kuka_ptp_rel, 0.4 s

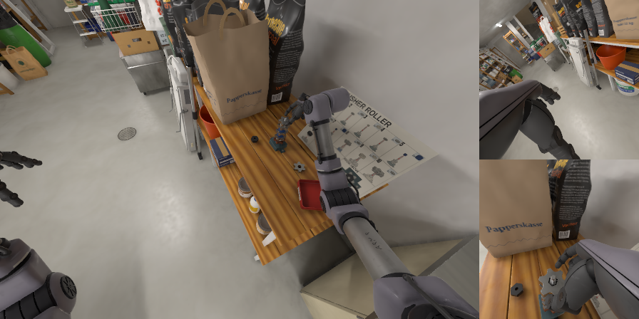R joints 42 26 86 26 -87 43, 661 -424 188, 20 42 -88, 83 -56 -8, 32, tips 15 14 124, 23 80 125, 5 44 74, -11 41 66, -27 38 59. L joints 54 27 96 28 -113 3, 592 425 310, 0 0 -100, -100 0 0, 96, tips 15 12 123, 26 -105 124, 5 -106 125, -16 -106 122, -40 -102 103. Torso joints 801. Base. Camera 226 -25 682, 52 -20 -83, -36 -93 0

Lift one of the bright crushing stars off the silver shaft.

R: PTP_REL {A1 -0.91, A2 -0.58, A3 -0.20, A4 -0.72, A5 1.14, A6 0.15}
R: GRIP(20.5)
R: SET_thumb({thumb_x 0.0, thumb_y 4.7, thumb_z -0.5})
R: SET_index({index_x -0.5, index_y -4.7, index_z -0.5})
R: SET_ring({ring_x 0.1, ring_y -1.0, ring_z -0.1})
